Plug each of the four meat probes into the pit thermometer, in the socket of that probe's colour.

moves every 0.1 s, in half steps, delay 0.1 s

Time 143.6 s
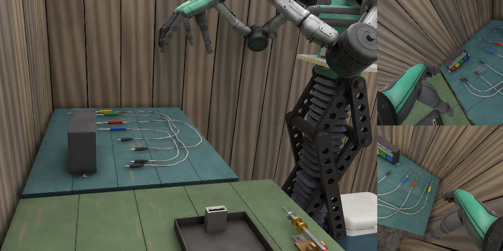C520 R486530595500600500401501486096t515488623i521606624m504606625r487607622l472604602e575522634 L497522460499600500599501515096t515512623i521394624m504394625r487393622l472396602e592514439

hold
B502501504
B506503514
B511506529
B517510543
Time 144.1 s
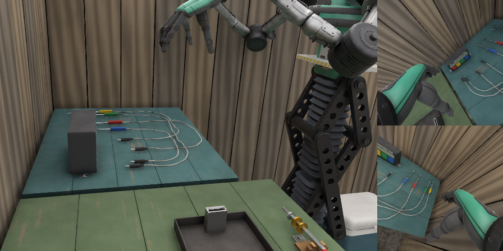C520 R484529591500600500401500484096t515488623i521606624m504606625r487607622l472604602e573522632 L499521457499600500599501517096t515512623i521394624m504394625r487393622l472396602e592514438

B522513556
B526516566
B529518574
B531519578
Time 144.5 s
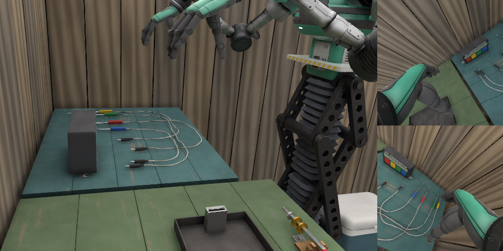C520 R470530561501600500405501468096t515488623i521606624m504606625r487607622l472604602e553522618 L505522430499600500595501533096t515512623i521394624m504394625r487393622l472396602e601514428

B531519580
B530519579
B529518575
B526516567
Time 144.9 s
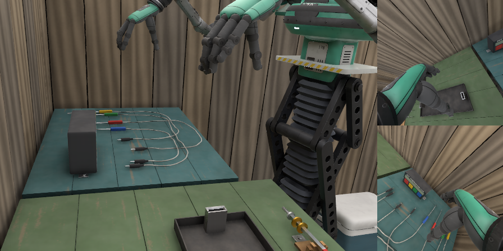C520 R458530517501600500415501448096t515488623i521606624m504606625r487607622l472604602e527522591 L521522396499600500585501553096t515512623i521394624m504394625r487393622l472396602e615514416

B522514557
B517511545
L503496505 B512507531
B506503516
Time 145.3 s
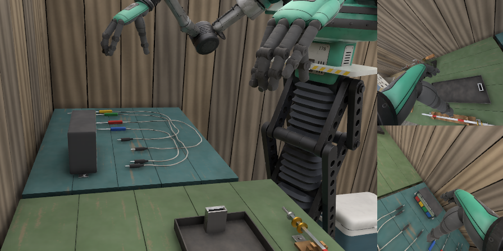C520 R456530484500600501423501436096t515488623i521606624m504606625r487607622l472604602e512522567 L537522375499600500576500565096t515512623i521394624m504394625r487393622l472396602e628514409

hold
hold
hold
hold
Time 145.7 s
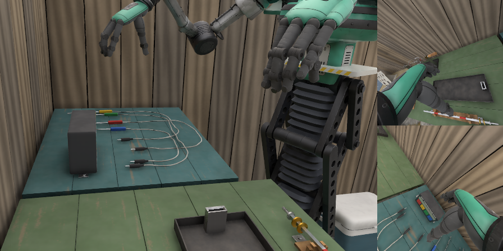C520 R456530482500600500424501435096t515488623i521606624m504606625r487607622l472604602e510522563 L539521375499600500575501566096t515512623i521394624m504394625r487393622l472396602e630514408

hold
hold
hold
hold
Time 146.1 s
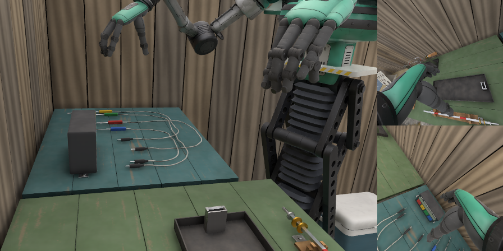C520 R456530482500600501424501435096t515488623i521606624m504606625r487607622l472604602e510522563 L539522374499600500575501566096t515512623i521394624m504394625r487393622l472396602e630514408

hold
Rm500497500
Ri498500500m500480498r500487501l500497502
Ri496500500m500453483r500460494l502476507
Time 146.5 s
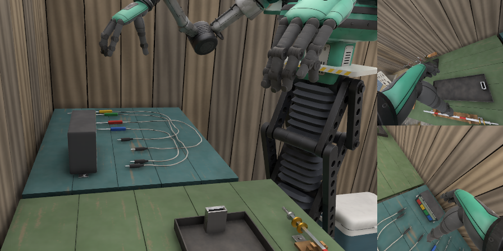C520 R456530482500600500424501435096t515488623i521606624m504604625r487606622l472604602e510522563 L539521374499600500575501566096t515512623i521394624m504394625r487393622l472396602e630514408

Ri495500500m502444459r502439468l506444494
Rm503461454r503449451l507439465
Ri498500500m502485467r502476453l504462454
Rr501496474l501491465
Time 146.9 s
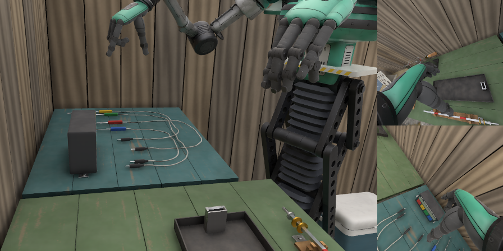C520 R456530482500600500424501435072t515488623i516604624m506545582r490541583l478540584e510522563 L539522374499600500575501566096t515512623i521394624m504394625r487393622l472396602e630514408

Rl500500488
Rt500501500i500499500l501501495
R501502498500504500500t500506501i500493501
R503506497497510500500t500511501i500489501
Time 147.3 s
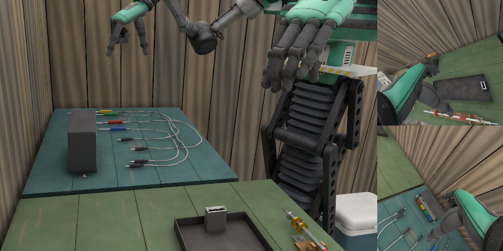C520 R456530482500600500424501435070t515489623i516604624m506544574r490540566l479538561e510522563 L539522374499600500575501566096t515512623i521394624m504394625r487393622l472396602e630514408

R507512495493518502500t500514501i500486498
R508518494492528503500t500513495i500486491
R511524491492534503500t500512489i500486484
R512526489490538502500t500512483i500489485
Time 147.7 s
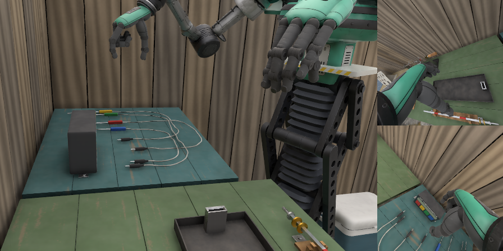C520 R458533481499600496416497447044t515505622i516585619m506544574r490540566l479539560e513524563 L539522374499600500575501566096t515512623i521394624m504394625r487393622l472396602e630514408

R513528488489538504500t501510487i501490492
R513526488489538504500t501512492i501490498
R512526489489538504500t501511497i501495500
R512526489489538504500t501510499i501495500
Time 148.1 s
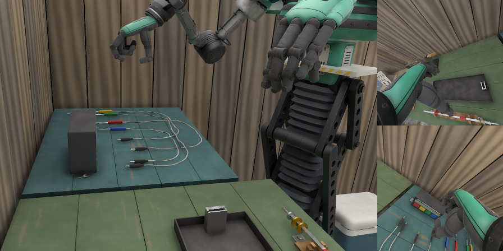C520 R460538478495599489405492471023t517520607i517571608m506544574r490540566l479539560e518529560 L539522374499600500575501566096t515512623i521394624m504394625r487393622l472396602e630514408

R514528491492538503500t500502499i501495498m500500499r500500499l500500499
R514526491492538503500t499494500i500499500m500499500
R513526488490538502500t500498500i500498500m500499500
R513528488489540504500t501502501m500500501
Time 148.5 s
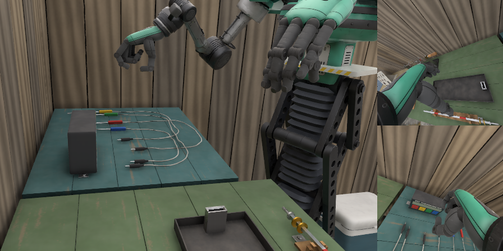C520 R462543476489598485401488497018t516522606i517568607m506543574r490540566l479539559e523534556 L539522374499600500575501566096t515512623i521394624m504394625r487393622l472396602e630514408

R513528488489540504500t501504500m500501500r500500501
R513528488489538504500t500504500
R513526488490538502500t501512496i502488495m500500498r500500499l500501499
R513526488490538502500t500502500i500499500m500499500r499500500l500500501
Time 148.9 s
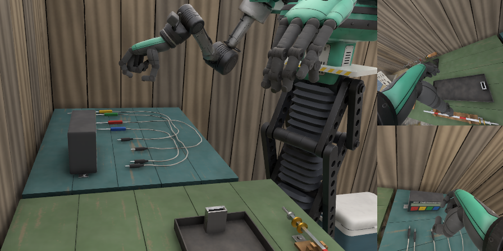C520 R464549473482596481404487525013t517527607i517566608m506544574r490540566l479539559e529537550 L539522374499600500575501566096t515512623i521394624m504394625r487393622l472396602e630514408

R513526488492538503500t500498500i500502501m500500501r500500501l500500501
R513528488490538505500t500496502m500500501r500500501e519504466
R515528486489538504500
R513526488489538504500
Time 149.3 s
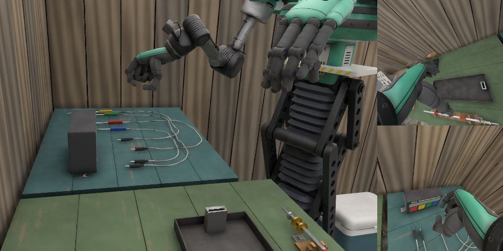C520 R467554471474594480415487550011t518528606i518565608m506543574r490540567l478539560e534539542 L539522374499600500575501566096t515512623i521394624m504394625r487393622l472396602e630514408

R513526488490538502500
R512526486490538502500
R513528485490538502500
R513528485489538504500
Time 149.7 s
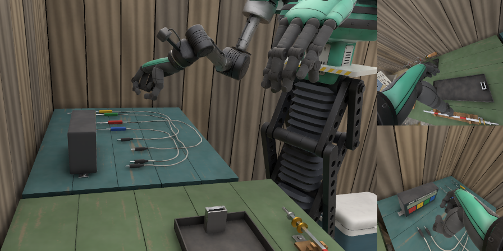C520 R469560468467592481431490572011t518528607i518566608m506543574r490540566l478539560e538539534 L539522374499600500575501566096t515512623i521394624m504394625r487393622l472396602e630514408

R513528488489538504500
R513526488490538502500e504488461
R512526486490538502500e493484465
R512526486490538502500e489482467
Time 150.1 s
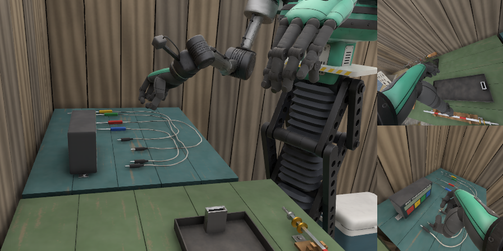C520 R471565466461591484450494586011t518528607i518566608m506543574r490540566l478539560e541538526 L539522374499600500575501566096t515512623i521394624m504394625r487393622l472396602e630514408

R516528485490534502500e489482470
R517530483492528503500e490482472
R513530485496520502500e491486479
R510526488497510500500e493490486
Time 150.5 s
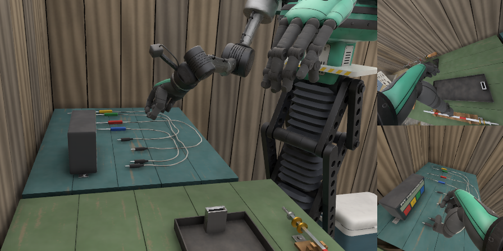C520 R474571463454588489474499596011t518528607i518566608m506543574r490540566l478539560e539534520 L539522374499600500575501566096t515512623i521394624m504394625r487393622l472396602e630514408

R505516494498504499500e497496495
Re498498499
R500500500
hold
hold
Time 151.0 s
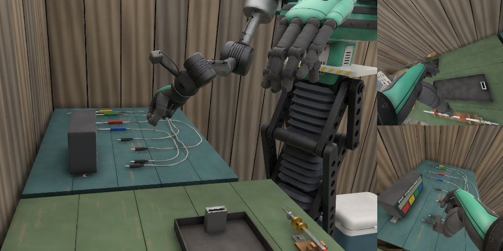C520 R475574461455588489477500597011t518528607i518566608m506543574r490540566l478539560e538533517 L539522374499600500575501566096t515512623i521394624m504394625r487393622l472396602e630514408

R500502500 L500502500
R500510500e482506508 L500510500e497514503
R500526500e475520510 L500526500e496530505
R499542502e482538508 L499544502e496548505
R500556500e496550502 L500554500e498556506
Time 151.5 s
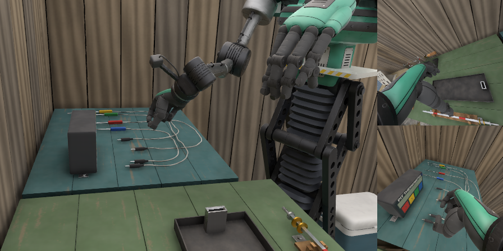C520 R475578461454588489477500597011t518528607i518566608m506543574r490540566l478539560e535534519 L539525374499600500575501566096t515512623i521394624m504394625r487393622l472396602e630517408

R500556500e500552500 L501554498e499558504
R501548498e499550502 L501548498e496552502
R501542498e499550502 L500544500e494550500
R500542500e499550502 L499542502e494550500
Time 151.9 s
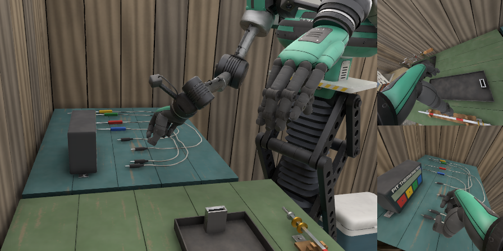C520 R475589461455588489477500597011t518528607i518566608m506543574r490540566l478539560e535544519 L539536374499600500575501566096t515512623i521394624m504394625r487393622l472396602e629528409

R499544502e499550502 L499544502e494550500
R499544502e497550503 L500544500e496550499
R500536500e496550502 L502536501e494548498
R500522500e495544503 L502522501e490540496
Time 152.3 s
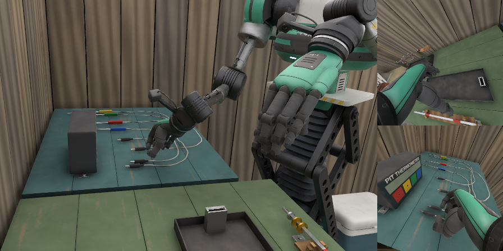C520 R475598462455589489477500597011t518528607i518566608m506543574r490540566l478539560e535554519 L539546374499600500575501566096t515512623i521394624m504394625r487393622l472396602e629538409

hold
hold
hold
hold
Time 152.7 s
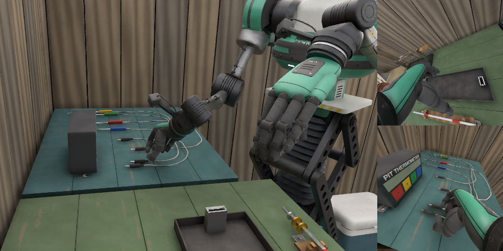C520 R475599461455588489477500597011t518528607i518566608m506543574r490540566l478539560e534559519 L539547374499600500575501566096t515512623i521394624m504394625r487393622l472396602e627544409

hold
R490508496t500502500i500498500
R480516493t500502499r500500499l501500499
R467526490t500505498i500496498m500500498r500500498l501500498 L500500500
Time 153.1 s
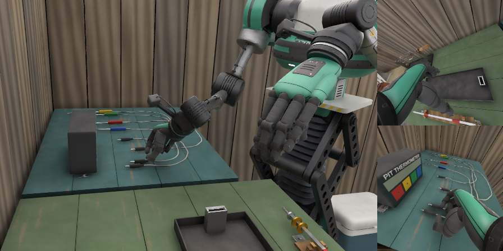C520 R474600461455588489477500597010t518529607i518565608m506543574r490540566l478539560e534559519 L539547374499600500575501566096t515512623i521394624m504394625r487393622l472396602e627543409

R462532488499500502500t500500499i500499499m500501500r500500499l501500500
R470532492t500503499i500497499m500500499r500500499l500500499e483482483
R484530494t500498501i500500501m500500501r500500501l500500501e482484493
R494524498t500502500i500497500m500500499r500500499l500500499
